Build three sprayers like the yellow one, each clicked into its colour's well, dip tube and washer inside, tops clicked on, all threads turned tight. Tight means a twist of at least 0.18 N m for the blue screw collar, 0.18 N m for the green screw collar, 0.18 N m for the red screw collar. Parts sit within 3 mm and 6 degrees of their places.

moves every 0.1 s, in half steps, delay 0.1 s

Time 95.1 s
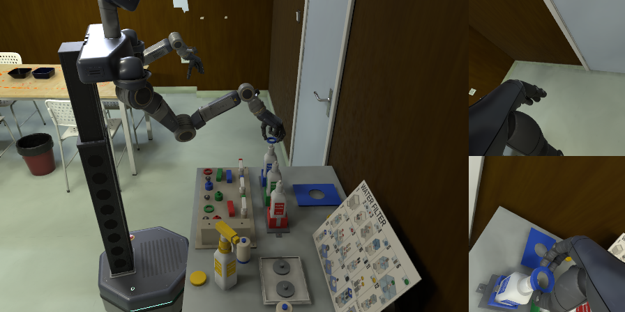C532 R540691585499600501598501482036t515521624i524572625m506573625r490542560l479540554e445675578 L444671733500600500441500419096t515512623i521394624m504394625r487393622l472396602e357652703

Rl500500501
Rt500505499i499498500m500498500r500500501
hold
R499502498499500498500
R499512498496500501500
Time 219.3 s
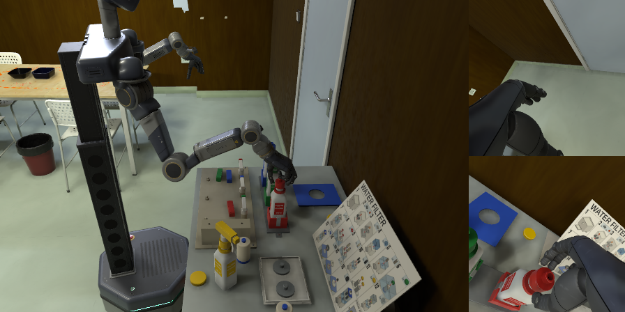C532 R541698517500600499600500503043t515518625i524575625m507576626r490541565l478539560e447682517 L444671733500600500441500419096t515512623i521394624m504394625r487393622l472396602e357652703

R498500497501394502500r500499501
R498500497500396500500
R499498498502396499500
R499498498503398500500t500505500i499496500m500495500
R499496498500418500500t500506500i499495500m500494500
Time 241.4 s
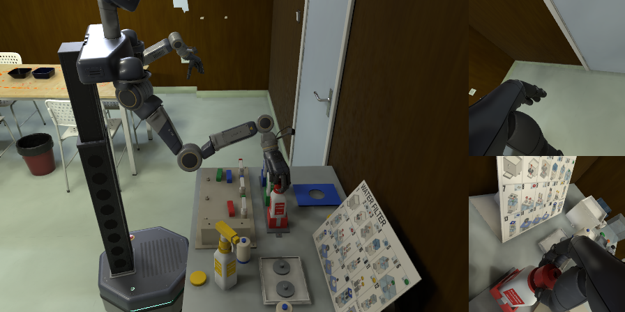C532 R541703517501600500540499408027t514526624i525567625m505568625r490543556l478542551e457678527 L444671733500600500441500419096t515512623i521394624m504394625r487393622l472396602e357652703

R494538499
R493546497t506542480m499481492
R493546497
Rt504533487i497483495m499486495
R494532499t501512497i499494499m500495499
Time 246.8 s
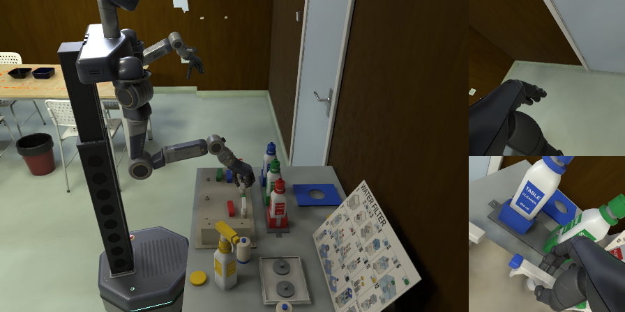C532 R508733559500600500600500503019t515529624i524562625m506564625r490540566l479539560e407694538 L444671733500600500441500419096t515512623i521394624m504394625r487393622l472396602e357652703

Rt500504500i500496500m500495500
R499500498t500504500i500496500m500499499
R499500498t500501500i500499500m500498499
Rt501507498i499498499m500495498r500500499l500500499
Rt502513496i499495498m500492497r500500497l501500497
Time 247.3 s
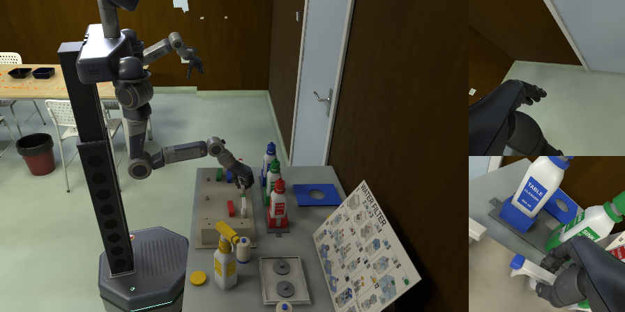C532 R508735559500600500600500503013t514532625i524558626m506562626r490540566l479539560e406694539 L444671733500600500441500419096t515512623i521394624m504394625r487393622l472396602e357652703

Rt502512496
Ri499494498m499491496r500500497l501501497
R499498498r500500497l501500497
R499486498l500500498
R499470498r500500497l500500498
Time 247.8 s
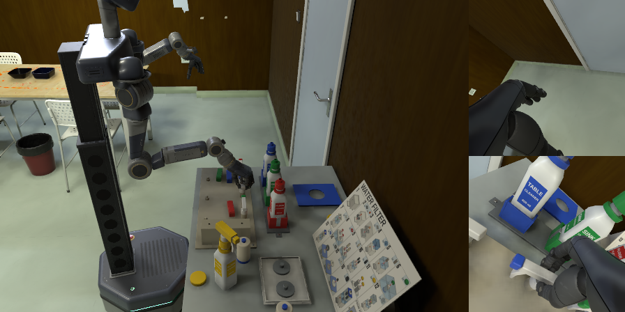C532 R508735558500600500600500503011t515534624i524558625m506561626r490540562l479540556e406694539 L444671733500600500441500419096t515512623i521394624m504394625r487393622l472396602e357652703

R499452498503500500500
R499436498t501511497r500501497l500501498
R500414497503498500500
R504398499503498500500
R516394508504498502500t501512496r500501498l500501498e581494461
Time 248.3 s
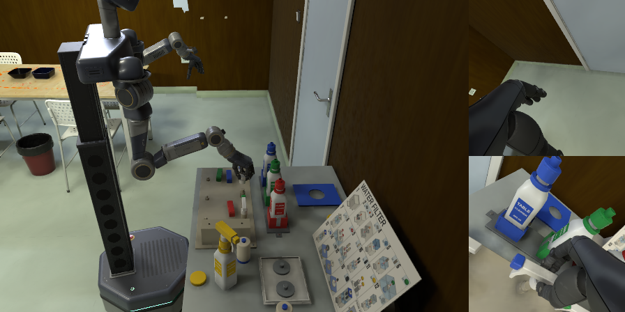C532 R508720559500600501600500503011t515534624i524558625m506561626r490541558l479541553e411694537 L444671733500600500441500419096t515512623i521394624m504394625r487393622l472396602e357652703

R527398520506498501500t502514496i499494498m500491496e604484457
R544410530506500501500t502515495i499493498m500490496r499501499
R557422545506500501500t502513496r499502499
R568434552t501510497i499495498m500491497
R573444556504498499500
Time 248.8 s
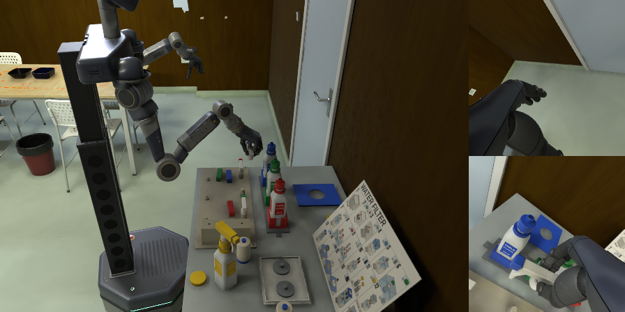C532 R517694566499600505600500504010t514534624i524557625m506561626r490542556l478542551e438689528 L444671733500600500441500419096t515512623i521394624m504394625r487393622l472396602e357652703

R573452556504498499500
R568458552504500499500t502513496i499494498m500491496
R555476542504500499500t502515495m500490495
R541496532t502516495i498493498
R525516517m499489495
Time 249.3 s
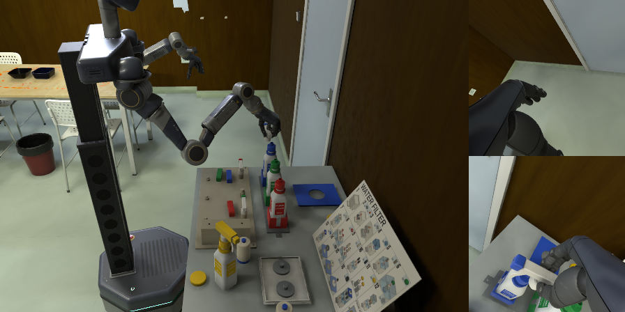C532 R536682581498600509600501505010t514534624i524557625m507561626r490543556l478542551e461676533 L444671733500600500441500419096t515512623i521394624m504394625r487393622l472396602e357652703

R511526505t502513496i499494498m499490495
R502522499t502511497i499495498m499491496
R499508498502500499500
R498500497
Rm500492496
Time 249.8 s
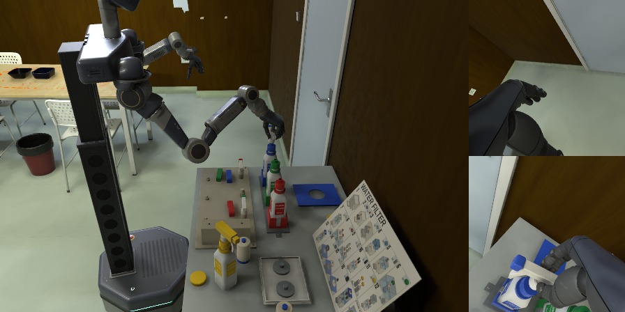C532 R540687584499600509600501505010t514534624i523557625m506561626r490543556l478542551e462675535 L444671733500600500441500419096t515512623i521394624m504394625r487393622l472396602e357652703

hold
R497500500496506498500
R497500500490512497500
R498500501486516498500
R498502501486518498500
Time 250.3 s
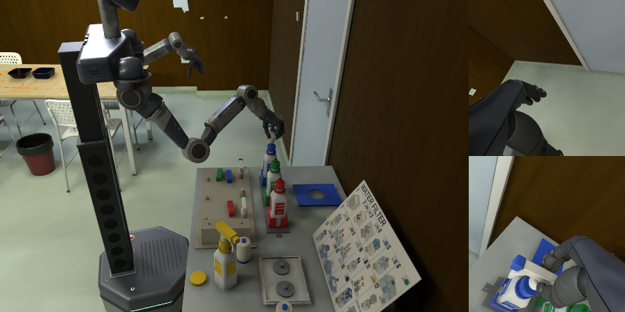C532 R540687584500600506600500501010t514534624i523557625m506561626r490543556l478542551e462675536 L444671733500600500441500419096t515512623i521394624m504394625r487393622l472396602e357652703

R496500501489514498500e512488506
R497498500492508499500
hold
hold
hold
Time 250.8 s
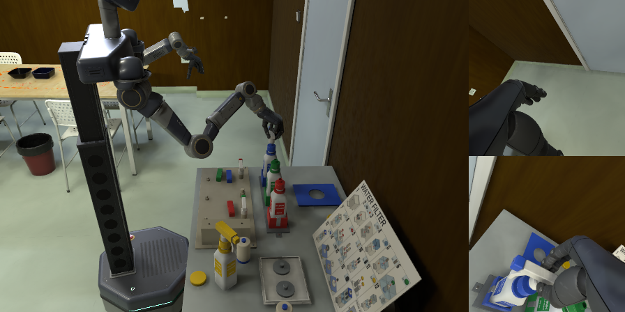C532 R539687585502600497600498490010t514534624i523557625m506561626r490543556l478542551e464673538 L444671733500600500441500419096t515512623i521394624m504394625r487393622l472396602e357652702

R498500497500502500500
R498502497499502498500
R498512497
R498522497
R495532496t503513496m499491496
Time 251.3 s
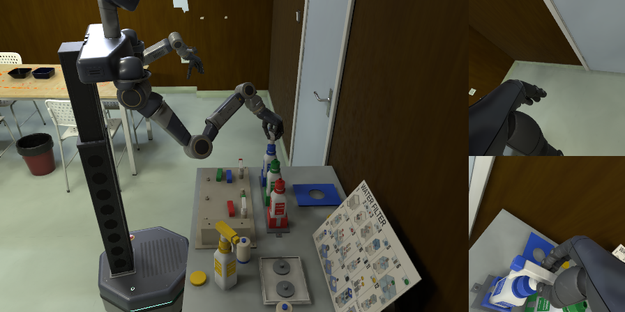C532 R539689584503600496599497490010t514534624i523557625m506561626r490543556l478542551e464673538 L444671733500600500441500419096t515512623i521394624m504394625r487393622l472396602e357652702

R495536496
R495540496t503515495i499494498m500489495
R495546496t502516494i499492497
R495540496t502517494m500489495
R496538498
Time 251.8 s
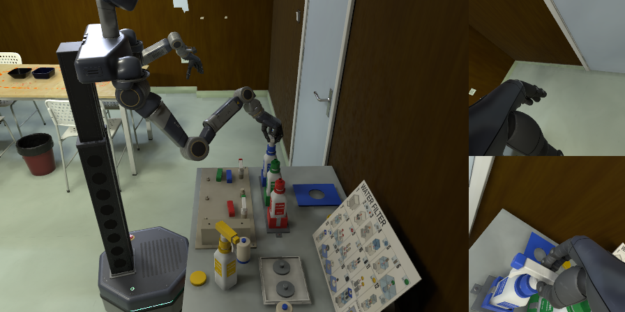C532 R539692584505600497599494490010t515535623i524558625m506561626r490543556l478542551e462675537 L443671733500600500441500419096t515512623i521394624m504394625r487393622l472396602e357652703

R498528497t501511497i499496498m500493496r500499502l500499501
R499516498t501500500i499503500m500500498r500498506l501499503
R500504497t500492501i500508500m500505499r500499506l501498507
R500494497t500490502i500509501m500506500r500499507l501499504
R500492497t501490501i500508501
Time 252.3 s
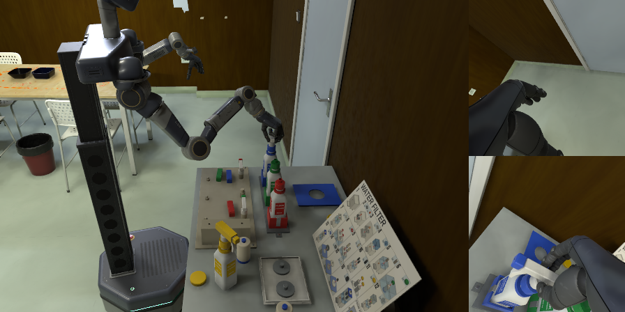C532 R540691584503600496599497490017t515532624i524563625m506564625r490541562l479540556e462675538 L444671733500600500441500419096t515512623i521394624m504394625r487393622l472396602e357652703

Ri500503500m500502500r500499503l500500502
Rt500499500i500499500
Rt500501500i500499500r500500501
R498494497t500502500l500500502
R499478498
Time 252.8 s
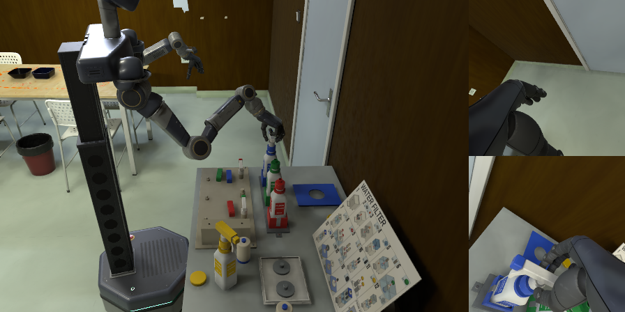C532 R539691584502600496599497490027t515525624i524567625m506567625r490540566l478539558e463675538 L443671733500600500441500419096t515512623i521394624m504394625r487393622l472396602e357652702

R499458498
R495446494
R492448486501498502500
R485464469501496502500
R476486450
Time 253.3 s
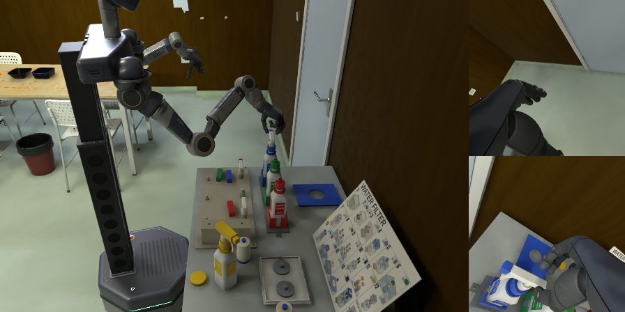C532 R539679583502600497600498491026t515526624i524567625m506568625r490540566l478539560e466671538 L444671733500600500441500419096t515512623i521394624m504394625r487393622l472396602e357652702

R465510431501496502500e464532457
R456528416501494502500e444542449
R452534409501494502500e430548454
R452534409503494500500e424546464
R453534408503494500500
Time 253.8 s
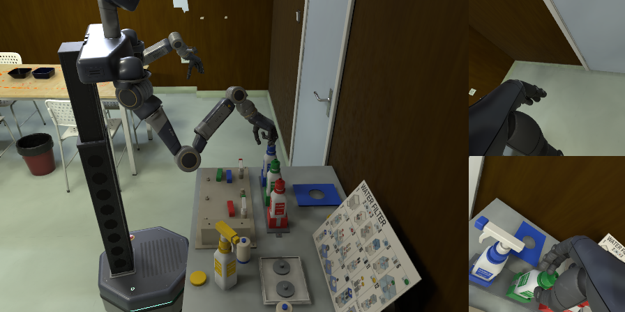C532 R528684562501600498600498495026t515526624i524567625m506568625r490540566l478539560e455680527 L444671733500600500441500419096t515512623i521394624m504394625r487393622l472396602e357652702

R453534408501496502500
R453534408501496502500
R454536410501494502500
R455544414501494502500
R457556420501494502500
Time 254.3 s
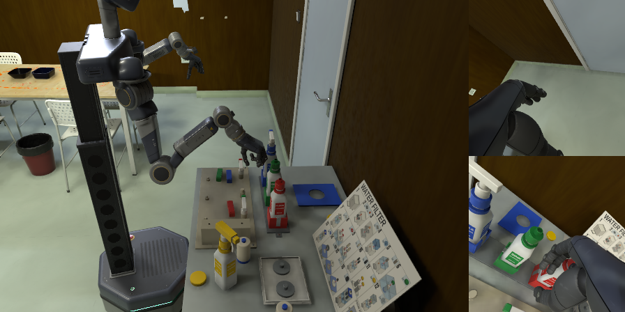C532 R516694538501600500600499501026t515526624i524567625m506568625r490540566l478539560e432690524 L444671733500600500441500419096t515512623i521394624m504394625r487393622l472396602e357652703

R466572433
R475584449498498501500
R483588470
R491582484
R495566494500500500500
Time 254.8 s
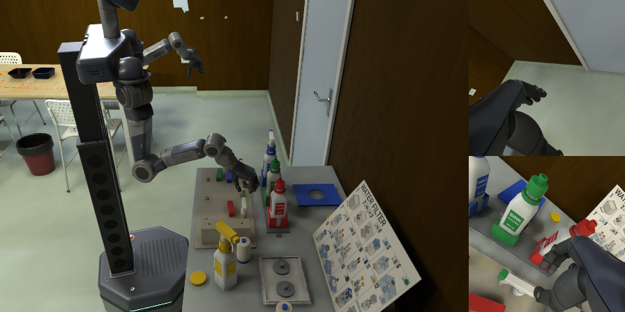C532 R509715524500600500600500503026t515526624i524567625m506568625r490540566l478539560e415694533 L444671733500600500441500419096t515512623i521394624m504394625r487393622l472396602e357652703

R498548497
R499524498
R499506498
hold
hold
R499514498
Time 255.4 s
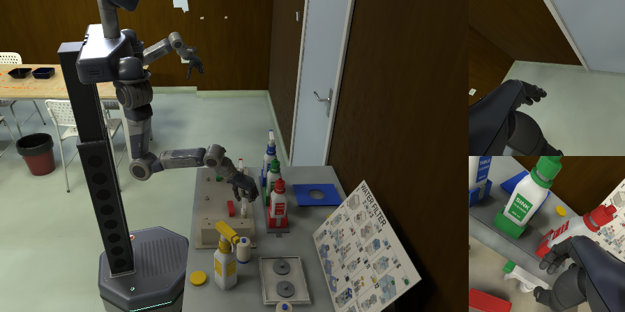C532 R509724524500600500600500503026t515526624i524567625m506568625r490540566l478539560e411695537 L444671733500600500441500419096t515512623i521394624m504394625r487393622l472396602e357652703

R499530498
R497540500
R497540500t500504500i500496500m500496500
R499532498t500505500i500495500m500495500
R499522498i500495500m500495500
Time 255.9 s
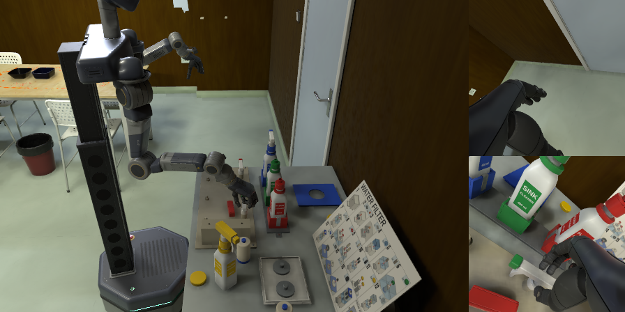C532 R509732524500600500600500503023t515528624i524565625m506566625r490540566l478539560e409695538 L444671733500600500441500419096t515512623i521394624m504394625r487393622l472396602e357652703

R499512498t499504500i500495500m500495500
Rt499504500i500495500m500495500
Rt500504500i500495500m500501500
Rt500499500i500495500m500501500
Rt500504499i500498499m500497499
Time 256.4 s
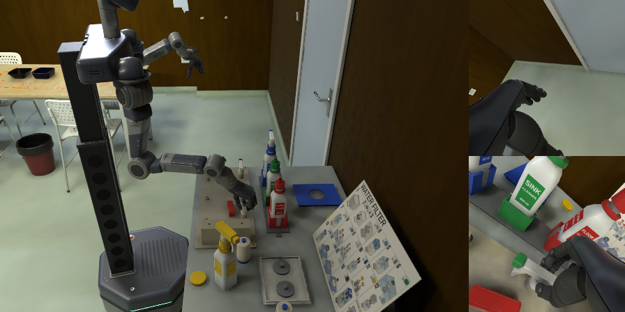C532 R509735524500600500600500503013t515532625i524559626m506562626r490540566l478539560e409695539 L444671733500600500441500419096t515512623i521394624m504394625r487393622l472396602e357652703

Rt501511497i499496498m500493498r500500498l501500498
Rt502516495i498494497m500491497r500500497
Rt502512496i499495498m499492497l501500497
R497498500r500500497
R497486500m499491496r500500497l501500498
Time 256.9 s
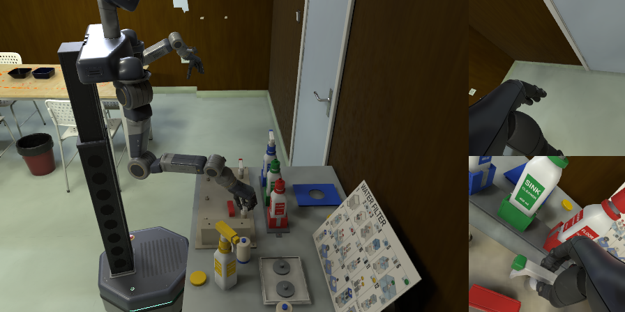C532 R509735524500600500600500503011t515534624i524558625m506562626r490540563l479539557e409695539 L444671733500600500441500419096t515512623i521394624m504394625r487393622l472396602e357652703

R499472498l501500498
R499452498t502513496i498493498m500490496r500500497l500500498
R499434498503500500500l500500498
R499412498504500499500r500501497l500500498
R504398502l500501498
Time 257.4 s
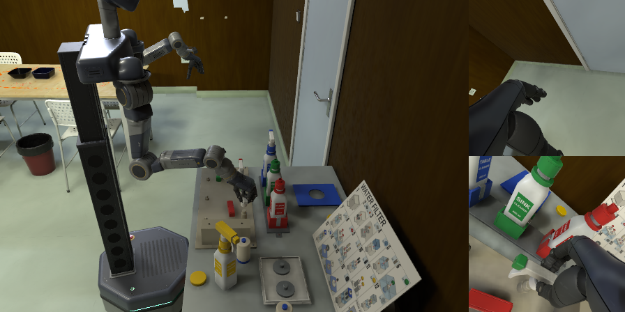C532 R509722524500600501600500503010t515534624i523557625m506560626r490540559l479540554e411695537 L444671733500600500441500419096t515512623i521394624m504394625r487393622l472396602e357652703

R514394509504498502500t502515495i499493497r500501498l500501498e553492444
R528398522506498501500t502516495m500491496r500501498e571484434
R543410533506500501500l500501499
R556422546506500501500r500501499l500501499
R566436554506500501500
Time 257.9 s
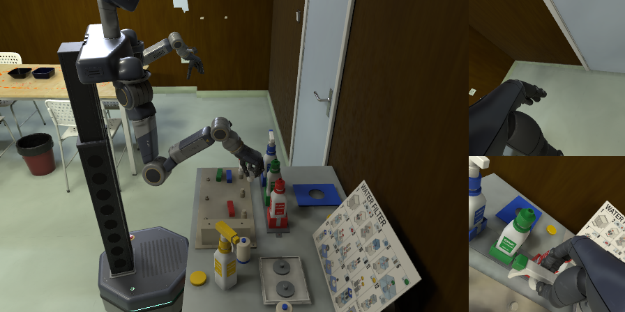C532 R517696530500600505600500504010t515534624i524557625m506561626r490542556l478541551e427691524 L444671733500600500441500419096t515512623i521394624m504394625r487393622l472396602e357652703

R572446559504498499500
R572452559504498499500
R567458555
R554476547503500498500
R540494535503500498500
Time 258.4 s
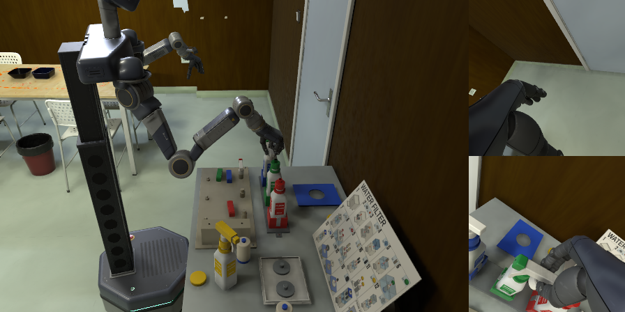C532 R536682546499600508600501505010t515534624i524557625m507561626r490542556l478542551e451680519 L444671733500600500441500419096t515512623i521394624m504394625r487393622l472396602e357652703

R523516518
R509528506502500499500
R501522502
hold
hold
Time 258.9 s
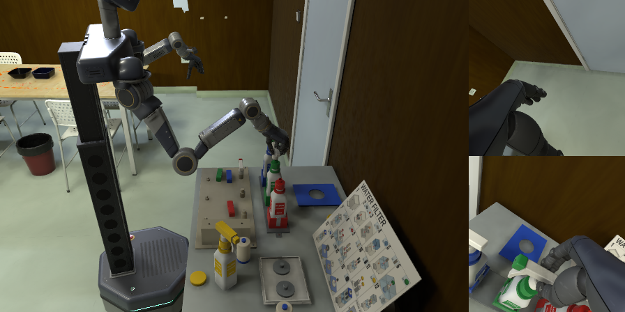C532 R540686551499600510600500505010t515534624i524557625m507561626r490542556l478542551e454679521 L444671733500600500441500419096t515512623i521394624m504394625r487393622l472396602e357652703

hold
R499500498493506497500e502496496
R498500501485514496500t501515495m499490495r499501500
R497500502479516495500
R498502504478516496500
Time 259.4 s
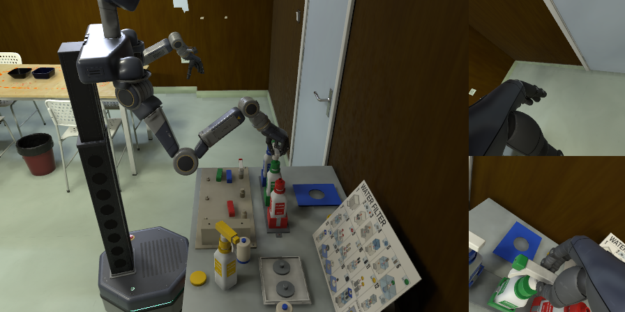C532 R541687551502600502600499498010t515534624i524557625m506560626r490543556l478542551e454678521 L444671733500600500441500419096t515512623i521394624m504394625r487393622l472396602e357652702

R497502502483514497500
R498500501490508497500
R499498498494504499500
hold
hold
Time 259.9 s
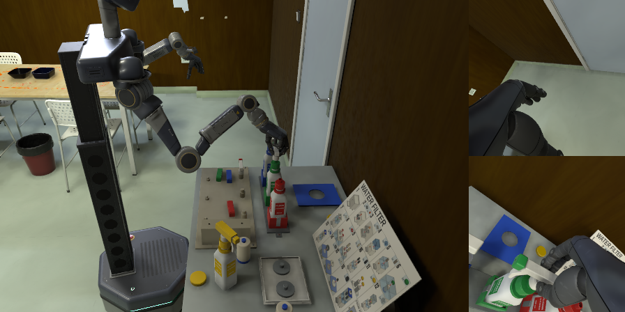C532 R541687551503599490599496490009t515534624i524557625m506560625r490543556l478542551e456678523 L444671733500600500441500419096t515512623i521394624m504394625r487393622l472396602e357652702

hold
R497500500502498499500t501516494m500489495
R497500500503496500500t501517494
hold
R498502497
R498512497
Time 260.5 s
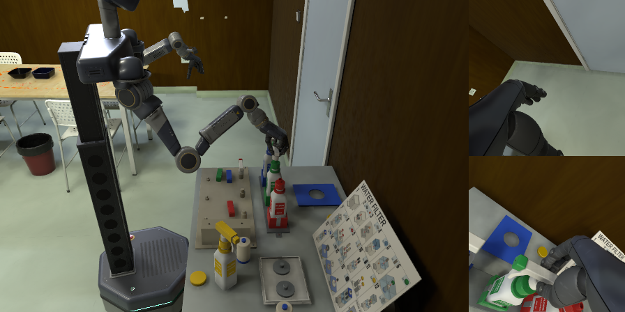C532 R540687551503600491600496492009t515534624i524557625m507561626r490543556l478542551e456678523 L444671733500600500441500419096t515512623i521394624m504394625r487393622l472396602e357652702

R498522497
R496532498500500500500
R496544498
R496554498t502518494i498493498m499491497
R495564496
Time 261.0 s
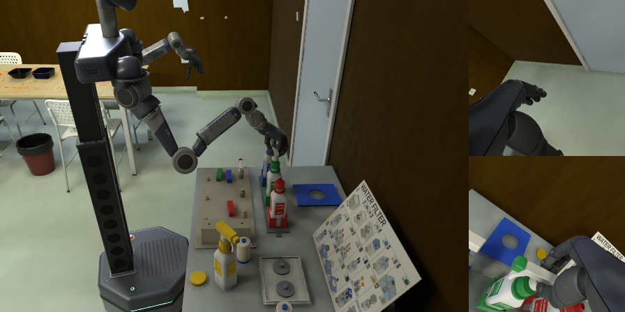C532 R540688551507599491599492492010t514533624i524556624m506560624r490543556l478542551e454679523 L443671733500600500441500419096t515512623i521394624m504394625r487393622l472396602e357652702

R495564496t502514496i499496499m500494498
R498560494t502515496l500500501
R498534497t501508498i500498499m500496500r500499502
R496516498t501499500i500505500m500502501r501497504l501498505
R499504498t501493501i500509500m500505501r500498508l501498507
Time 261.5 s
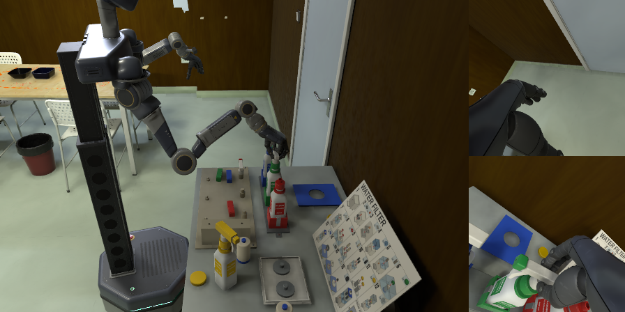C532 R540691551506599491599494492011t514534624i524558625m506562624r490542557l478541552e452681523 L443671733500600500441500419096t515512623i521394624m504394625r487393622l472396602e357652703

R500494497t501491501i500509501m500506501r500499507l500499503
R500492497t501491501i500507501l500500502
Ri500502500r500500502l500500502
Rt500499500l501500502
Rt500501500r500500501
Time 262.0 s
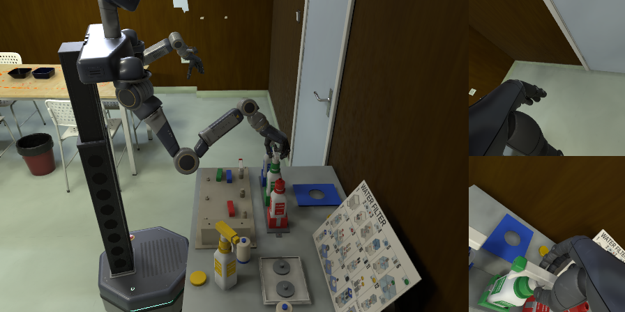C532 R541691551503600491600496492028t515525625i524567626m506568626r490540565l478540558e454680523 L444671733500600500441500419096t515512623i521394624m504394625r487393622l472396602e357652703

R498496497l501500501
R499478498
R499458498
R495444504502498499500
R490446510503498500500e528476494
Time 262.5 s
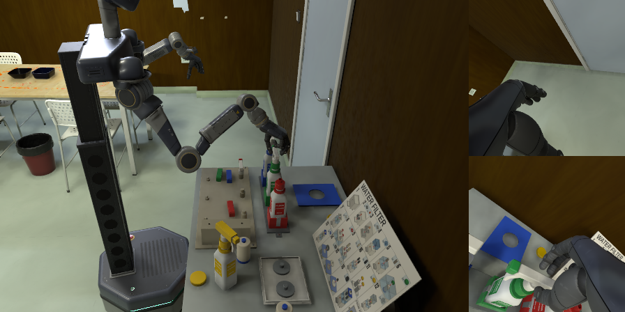C532 R540684551503600491600496492026t515526625i524567625m506568626r490540566l479539559e456678523 L444671733500600500441500419096t515512623i521394624m504394625r487393622l472396602e357652702

R476464525504496502500
R462488543504494502500
R447512563504494502500
R439524576504496502500
R434528580504494502500
